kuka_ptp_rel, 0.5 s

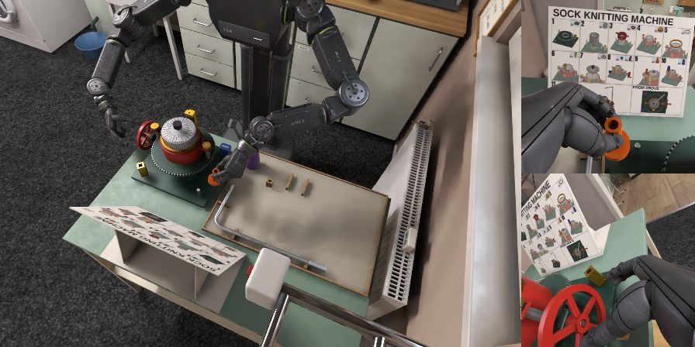R joints 30 57 -49 74 140 -43 1, 531 -265 105, -9 95 -30, 95 0 -30, 78, tips 12 -6 104, 20 84 105, 6 85 105, -8 34 55, -18 33 50. L joints 55 49 -75 103 28 -39 106, 589 114 156, 21 -66 -72, -95 -31 1, 13, tips 13 -26 104, 21 -51 105, 5 -52 105, -8 -36 47, -18 -35 43. Torso joints 711. Base. Camera 1046 425 981, -52 -18 -83, -39 92 4

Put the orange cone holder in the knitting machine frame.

R: PTP_REL {A1 -0.07, A2 0.08, A3 0.02, A4 0.16, A5 0.02, A6 0.08, A7 0.00}
L: PTP_REL {A1 -2.00, A2 -9.35, A3 -0.49, A4 -10.77, A5 -2.38, A6 4.06, A7 -2.27}
L: GRIP(0.0)
